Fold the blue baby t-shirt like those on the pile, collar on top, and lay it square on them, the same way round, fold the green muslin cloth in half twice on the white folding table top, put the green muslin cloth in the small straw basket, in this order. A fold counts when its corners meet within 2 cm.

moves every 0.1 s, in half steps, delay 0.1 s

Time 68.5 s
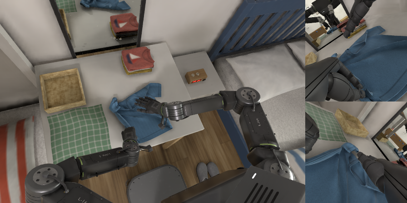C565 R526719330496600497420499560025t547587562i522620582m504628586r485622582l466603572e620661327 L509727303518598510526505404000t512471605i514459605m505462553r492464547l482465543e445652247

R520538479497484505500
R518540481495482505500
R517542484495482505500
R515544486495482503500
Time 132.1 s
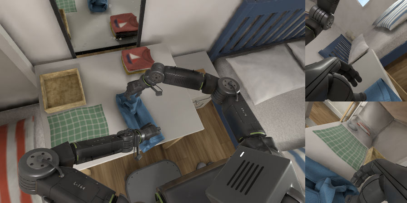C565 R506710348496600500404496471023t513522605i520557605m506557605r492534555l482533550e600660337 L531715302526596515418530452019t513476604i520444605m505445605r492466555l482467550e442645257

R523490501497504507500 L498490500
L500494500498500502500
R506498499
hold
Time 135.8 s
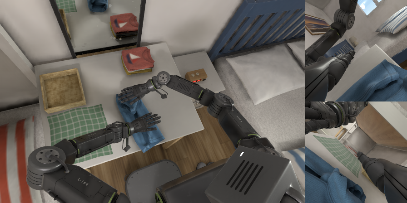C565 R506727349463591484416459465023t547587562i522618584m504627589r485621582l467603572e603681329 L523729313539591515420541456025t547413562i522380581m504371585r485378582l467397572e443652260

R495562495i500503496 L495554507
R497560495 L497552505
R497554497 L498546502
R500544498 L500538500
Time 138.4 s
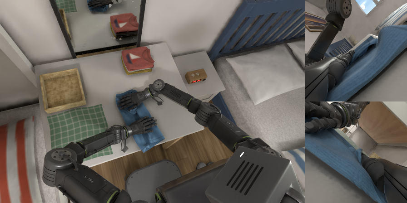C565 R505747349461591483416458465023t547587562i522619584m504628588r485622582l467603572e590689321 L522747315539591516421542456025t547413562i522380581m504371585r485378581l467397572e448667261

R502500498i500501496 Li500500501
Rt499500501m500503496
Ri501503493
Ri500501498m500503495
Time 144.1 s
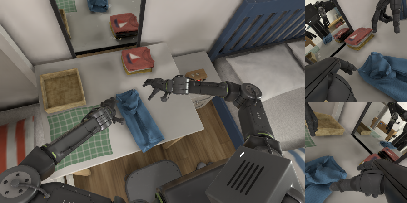C565 R528706353487598489434500575071t536509606i520594602m505593605r490536573l476537571e625665334 L485706326518598500502500400081t512511603i520410604m505410605r491466555l482467550e437634245

Rt487488497l504499490
Rt493495498r501500497l502500496
Rl501501496
Rl500501498
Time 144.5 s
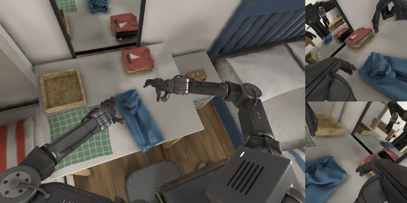C565 R528706353487598489434500575081t514490603i520589604m505590605r492534556l482532552e625665334 L485706326518598500502500400081t512511603i520410604m505410605r491466555l482467550e437634245

Rl500500499
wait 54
R498500502t500504501i500497501m500499500 L501498506500498500500t500496501i500503501m500501500
R494500508t500512502i500490501m500493500 L501500514500494500500t500488501i500510501m500507500
R487502515498498498500t500517502i500485501m500488500 L504502526500490500500t500483501i500515501m500512500
R482504520498496498500t500514501i500488500m500488500 L504504536498486498500t500486501i500513500m500512500
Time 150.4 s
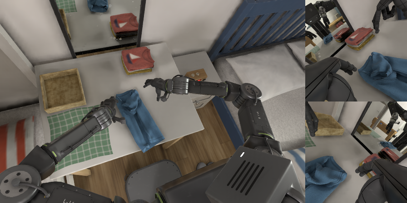C565 R528706353487598489434500575081t513493604i520585605m505588605r492534556l482533550e625665334 L485706327518598500503499400081t512506604i520414605m505412605r491466555l482467550e438634246

R477508526495496497500t500511500i500489500m500488500 L507508548498482498500t500487500i500512500m500512500
R472512529493496497500t500510500i500489500m500488500 L505512556495478497500t500494500i500511500m500512500
R468516532493496495500t500506500i500495500m500488500 L505516560493478495500t500495500i500506500m500512500
R466518532491496496500t500505500i500495500m500495500 L503520561491480496500t500496500i500505500m500505500
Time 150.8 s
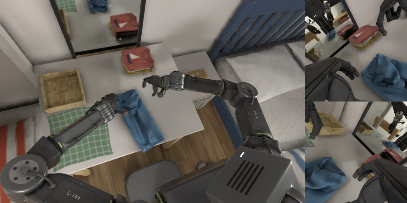C565 R524708357489598486432503574049t513510605i520569606m505572605r492534556l482533550e620665335 L485708334519598500512497401048t512490604i520431605m505428605r491466555l482467550e440634253

R464522531488496494500t500499500i500499500m500500499 L503524561489484496500m500504500
R463526529487498495500t500506499i500495499m500498499r500500499l500500499 L503526561487488495500t500499500e540504569
R461530527486500493500t500501500i500499500m500497500r499500500l501500500 L503530559485492495500t501492499i499505500m500506499r500500499l500500499
R461534525486500491500t500506499i500497500m500497500l500500499 L503534557484496493500t500498500i500501500m500501500r501500500l501500500
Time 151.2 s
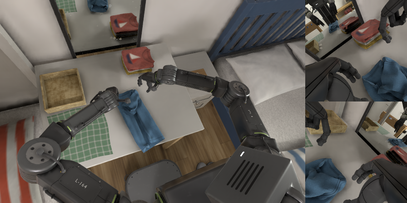C565 R518712363492597479431510572040t513513605i520565605m505567605r492534555l482533550e611665336 L485712344522597495522490403039t512486604i520436605m505435605r491466555l482467550e445636264

R462540523483500489500t500499500i500501500l500500501 L502538553482498492500t500500501i500499500r500500501
R463542519481500488500l500500501 L503542549481500490500t500503500r500500501
R466542514481500490500i500501500l501500500 L501542541481500490500
R472538511481500490500 L501538533483500489500
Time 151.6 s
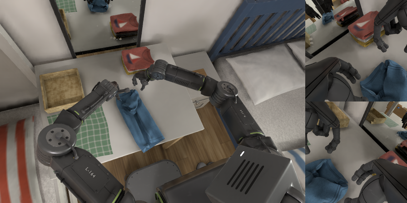C565 R511718367498595469432522570035t513516604i520564605m505564605r491534555l482533550e598666335 L486718354527595485523478405036t512485605i520436605m505436605r492466556l483467550e452640274

R479530507486502493500 L501530522486500491500
R484522504490502494500 L504522516490500494500
R492512500 L504512507495500497500
R498506498
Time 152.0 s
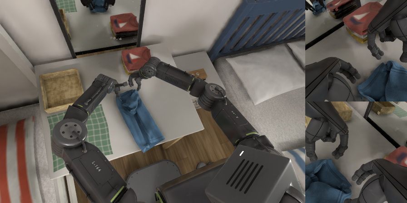C565 R507724368503592460433531567036t512515604i520564605m505564605r491534556l482533550e585667331 L486724358532592476521469408037t513486604i520436605m505436605r492466556l483467550e458647280

R502500498500500500500
hold
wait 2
R502502498 L502502500
R502506498 L502506500
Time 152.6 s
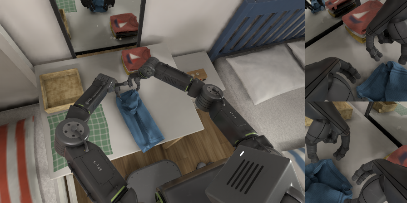C565 R506725368503591459434533567036t512515604i520564605m505564605r491534556l482533550e583667331 L486725359533591475521467408037t513486604i520436605m505436605r492466556l483467550e458648281

R502510498 L502512500
R500514498 L500516500
R500520498 L500520500
R498524498 L500524500
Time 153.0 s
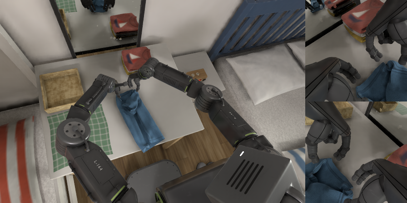C565 R506727368503591459434533567036t512515604i520564605m505564605r491534556l482533550e582667330 L486727359533591475521467408037t513486604i520436605m505436605r492466556l483467550e459649281

R498524498 L500524500
R498520498 L500522500
R500516498 L500516500
R502510498 L502512500
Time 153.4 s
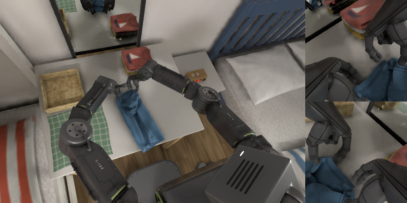C565 R505731369503591458434533567036t512515604i520564605m505564605r491534556l482533550e579669328 L485731360533591475521467408037t513486604i520436605m505436605r492466556l483467550e460652282

R502506498
hold
hold
hold
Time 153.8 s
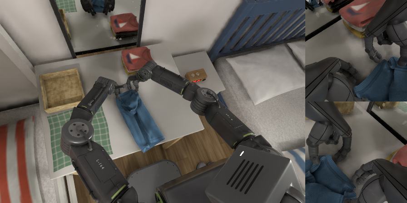C565 R505733369503591458434533567036t512515604i520564605m505564605r491534556l482533550e578669327 L485732360533591475521467408037t513486604i520436605m505436605r492466556l483467550e461653282

hold
hold
hold
L501498496m500499500
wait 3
R503498495t500503500i500497500m500498500 L503500497t500498500i500503500m500502500
R505498493502498500500t500505500i500495500m500496500 L505502495t500495500i500505500m500504500
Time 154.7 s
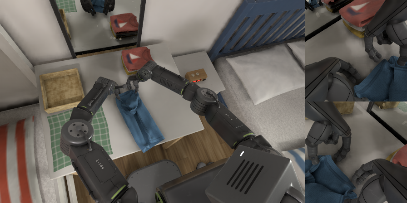C565 R505733369503591459434533567036t512515604i520564605m505564605r491534556l482533550e578669327 L485732360533591475521467408037t513486604i520436605m505436605r492466556l483467550e461653282

Rt500505500 Li500505500m500504500
R506498490t500505500i500495500m500496500 L505502493i500505500m500504500
Rt500504500i500495500m500496500 L505500493t500497500i500505500m500504500e503498503
R506500492t500504500i500495500m500496500 L505502493t500497500i500505500m500504500e503498503
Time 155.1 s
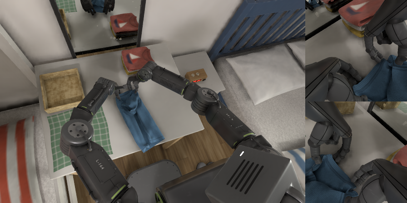C565 R505733368504591459433533567027t513520604i520559605m505560605r491534556l482533550e579670328 L486733359533591475521467408028t513481604i520441605m505440605r492466556l483467550e461653282

R505500493t500504500i500495500m500496500 L506500492i500505500m500504501
R506502492t500504500i500495500m500496500 L505500493t500497501i500505500m500504501
Rt500504500i500495500m500496500 L505500493t500497501i500505500m500504501
R505500493t500505500i500495500m500496500 Lt500496500i500505500m500505500
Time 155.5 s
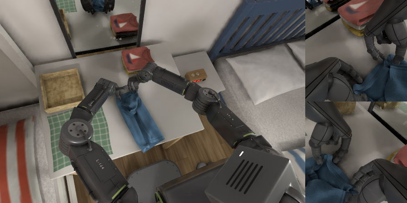C565 R505733367504591459433533567017t513524605i520553605m505555605r491534556l482533550e581670328 L486733358533591475521467408019t513478604i520447605m505446605r492466556l483467550e460652282

R505500493t500505500i500495500m500496500 L505502493t500494500i500506500m500505500
R504500491t500505500i500494500m500496500e500496502 Lt500494500i500506500m500505500
R506502492t500505500i500494500m500496500 L505500493t500494500i500506500m500505500
R506500492t500506499i500494499m500495500 L505500493t500494499i500506499m500505500
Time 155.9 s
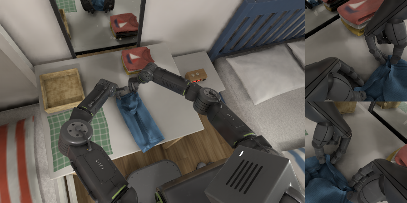C565 R506733367504591459433533567007t513529605i520547606m505551605r491534556l482533550e582671329 L486734358533591475521467408008t513473605i520454606m505452605r492466556l483467550e460652281

R505500495t500506500i500493499m500495500 Lt500494500i500506499m500505500
Rt500507499i499494498m500495500 Lt499494500i500505499m500505500
Rt500507500m500494500 Lt499494500m500506500
Rt501509499m500494499 Lt499492499m500506499
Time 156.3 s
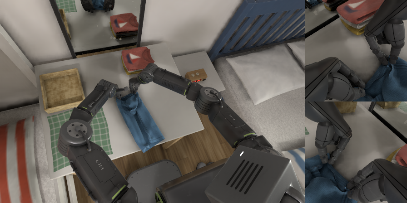C565 R506734366504591459433533567000t512532606i521542605m505547606r491534556l482533550e583670329 L487734357533591475521467408000t513469605i521460605m505456606r492466556l483467550e460652281

Rt501504499m500493499 Lt500489498i499503499m500504498
Rt501511497m499494498 Lt501482494i497506498m499508495r500500498l500500499
Rt502520493i498495498m499490495r500500498l500500498 Lt502473489i496509496m498512493l500500498
Rt503528489i497491496m498486492 Lt502470487i496510495m498516491r500500497
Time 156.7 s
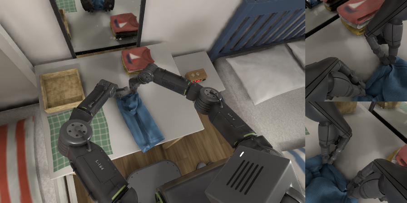C565 R506733366504591459433533567000t512532606i520539604m506544607r491534556l482533550e583670329 L487734357533591475521467408000t513468606i520462604m506457607r492466555l483467550e460652281

Rt503530487i497491496m498485491r500500497 Ll501500498
Rl501500498 Lr500500498l501500498
Rm498484491r500500498 Li497510495r500500498
Rr500500498l501500498 Lr500500498l500500498
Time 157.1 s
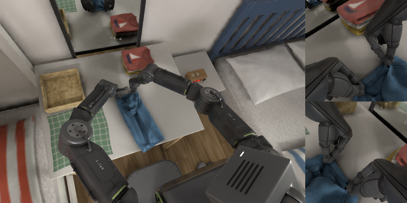C565 R506734366504591459433533567000t512536605i521537604m505546607r491534553l482533547e583670329 L487734357533591475521467408000t512467606i518462604m505457607r492466552l483467547e460652281

R502496498r500500498l500500498 L502498498r500500498l500500498
R503494497r500500498 L502494498r500500498
R503488497500500502500r500500498l500500498 L501488496i496508496r500500498l500500498
R503482495r500501498l500501498 L503482495t503473489i497507496m499514492r500499498l500499498
R503476495502500502500m498483491 L503476495502500502500t502480493i498503498m499511494
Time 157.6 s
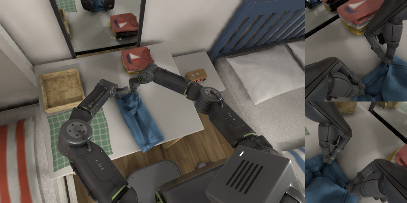C565 R506733366504591459433533567000t512537605i521537604m506546608r492533550l482533545e584670330 L487733357533591475521467408000t512467606i519464603m505457607r492467549l482467545e459651281

R505472495502502502500r500501499 L505472495t501484495i498502499m500510495
R505472495502502502500r500501499l500501499 L503472495504500501500r499499499l500499499
R503474495 L505476495i499504498
R503480495502500502500r500501499 L503480497
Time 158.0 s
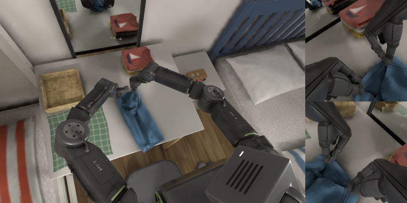C565 R507730366503592460433531568000t512537605i521537604m506546608r492534548l482534544e586669331 L487730356532592476521468408000t513465606i520462604m504456607r492466548l482466543e458649280

R503486497r500501499 L502484498r500499499l500499500
R503490497l500501500
Rr500501499 L502494498
Lr500499500
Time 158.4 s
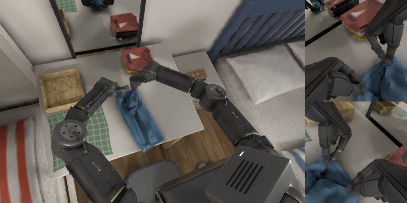C565 R507726365502592461433530568000t512537605i521537604m506546608r492536547l482535543e588668332 L487727356532592477522469407000t515466606i521461604m508456608r491464547l482465543e457647279

hold
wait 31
R503494495502500502500 L503494495503500503500
R505488495505500503500 L505488495505500505500
R506482492510500506500 L506480490510500506500
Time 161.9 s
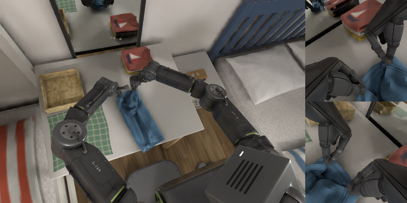C565 R507726365502592461433530568000t512537605i521537604m506546608r492536547l481535543e588668332 L487726356532592477522469407000t515466606i521461604m508456608r492464547l482465543e457647279

R508474490512500508500 L508472490512500508500e490466494
R509468484514500509500 L509464484516500509500
R510462481517500511500 L510460481519500510500
R513460477519500512500 L513458477521500512500
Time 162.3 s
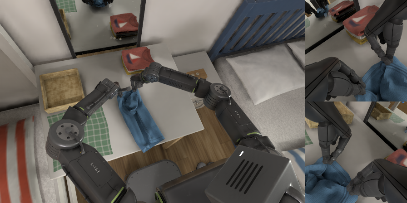C565 R507723364499595468432523570000t512537605i521537604m506546608r492536547l481535543e594668334 L488723355528595483523477406000t515466606i521461604m508456608r492464547l482465543e455641278

R515458474522500514500e552488511 L515458474523500513500
R516458472523500513500 L516460472523500513500
R516460470523500513500 L518462471523500513500
R518464469523498513500 L518462469523500513500
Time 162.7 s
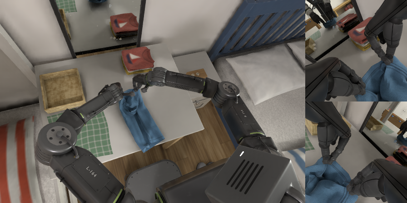C565 R509716361492598480431509572000t512537605i521537604m506546608r492536547l481535543e603666336 L490716352521598496524491403000t515466606i521461604m508456608r492464547l482465543e452636273

R517466467522498514500 L518464469523500511500t499482494i497506498m497511495
R519468465522500514500 L519466467523502511500t499480493i496507497m497512494
R519470465521500512500 L521470465523502511500t500478492i496508497m496513493
R519474467521500510500 L519474467521500512500t500475490i496509496m496514492
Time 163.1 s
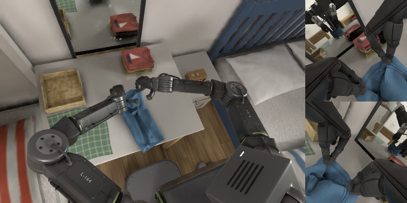C565 R512710356484598493431494572000t512537605i521537604m506546608r492536547l481535543e611666336 L492710347514599509524506403000t515466606i521461604m508456608r492464547l482465543e448636268

R516478472516500509500 L516478472517500511500t500473489i496510495m496515491e493504489
R513484477512500508500 L514484478514500507500t501471487i495510495m496516490e497498495
R511488483510500506500 L511488483509500504500t501474490i496508496m497515492e497500495
Lt501482493i497505497m499512494
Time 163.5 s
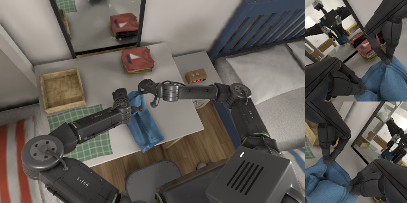C565 R514706352478598503432483571000t512538605i521537604m506546608r492536547l481535543e616668335 L495706343507598520523518404000t513466606i520462604m505456607r492464547l482465543e446637265

R503496493 L503496493502500502500t500484495i498505498m499510495
hold
L502498498
hold
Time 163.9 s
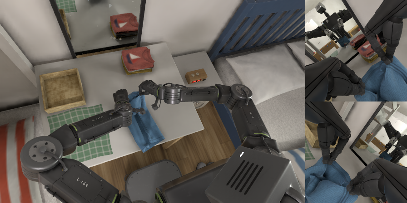C565 R515705351477597506432480570000t512538605i521537604m506546608r492536547l481535543e617668335 L495705342506597522523520405000t513466606i521461604m505456608r492464547l482465543e445637264

hold
Li497504498
hold
hold
R500500500 Li498505498m500510495
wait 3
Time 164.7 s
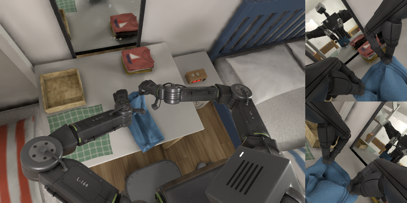C565 R515706351477597506432480570000t512538605i521537604m506546608r492536547l481535543e617668335 L495705342506597522523520405000t512466606i520462604m504457607r492464547l482465543e445637264

hold
hold
R502498498
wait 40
R500498500 L500500502 B499500500
R499498504 L499500504 B497500500
R497498507 L497498507 B495500500
R496498509 L496498509 B494500500
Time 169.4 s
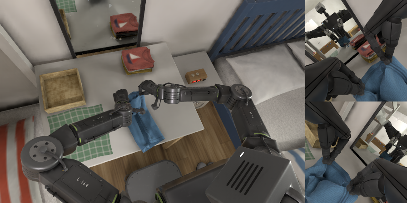C565 R515706351477597506432480570000t512538605i521537604m506546608r492536547l481535543e617668334 L495706342506597522523520405000t512466606i520462604m504457607r492464547l482465543e446637264

R495498513 L495496513 B493499500
R494500518 L492498518 B491499500
R492500520 L492498520 B490499500
R491498523e486490503 L491498523 B489500500
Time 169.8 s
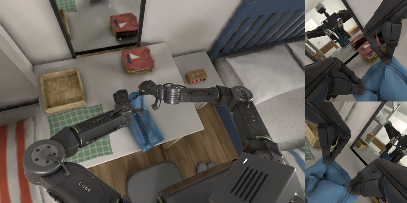C565 R515706351477597505432480570000t512538605i521537604m506546608r492536547l481535543e617668332 L496706342506597522523520405000t512466606i520462604m504457607r492464547l482465543e447637262

R489496525e484490504 L489498525 B488500500
R488498527e482490504 L488498527 B487499500
R488498527e482494504 L488498527 B486499500
R489498531e480496502 L489498531 B485499500
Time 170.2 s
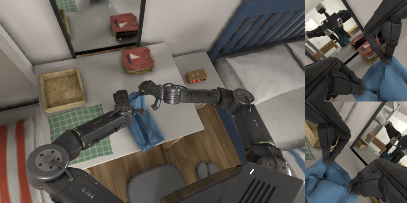C565 R515706350477597505432480570000t512538605i521537604m506546608r492536547l481535543e617666328 L495706341507597522523520405000t512466606i520462604m504457607r492464547l482465543e450636259

R487498534e480494502 L487498534 B484499500
R485498534e478492503 L485498534 B483499500
R486498536 L485498534 B483499500
R486498536 L484498537 B483499500
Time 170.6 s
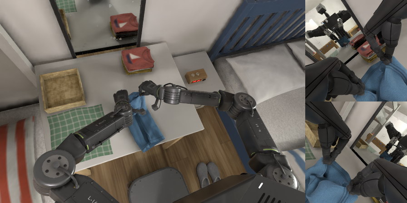C565 R515706350477597505432480570000t512538605i521537604m506546608r492536547l481535543e617665322 L496706341506597522523520405000t512466606i520462604m504457607r492464547l482465543e455636255

R484498538 L484498538 B483499500
R484498538 L484498538 B482499500
R484498538 L484498537e517498521 B482499500
R484498537 L486498536e519494522 B482499500
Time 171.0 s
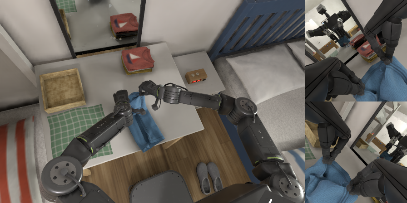C565 R515706350477597505432480570000t512538605i521537604m506546608r492536547l481535543e615664316 L496706341507597522523520405000t512466606i520462604m504457607r492464547l482465543e460636252

R486498536 L484498537 B483499500
R486498536 L484498537 B483499500
R486498536 L484498537 B484499500
R485498534 L487498534 B484499500
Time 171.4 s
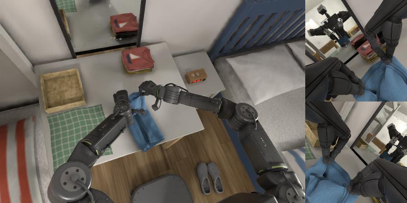C565 R515706350477597505432480570000t512538605i521537604m506546608r492536547l481535543e614663310 L496706341507597522523520405000t512466606i520462604m504457607r492464547l482465543e465635248

R487498532 L487498532 B485499500
R486498530 L488498529 B485499500
R488496529 L488498529 B487499500
R490498527 L488498527 B488499500
